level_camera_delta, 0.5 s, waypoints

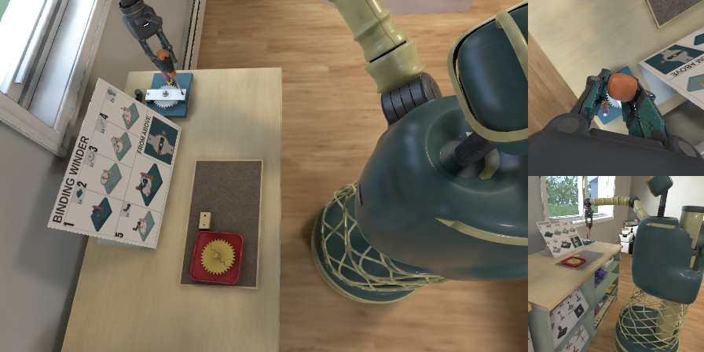R -363 712 678, 18 95 -24, -76 -2 -65, 31. Base. Camera 1668, -7 93 37, 100 8 0

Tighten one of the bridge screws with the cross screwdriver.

R509506501500595500492 B500500500
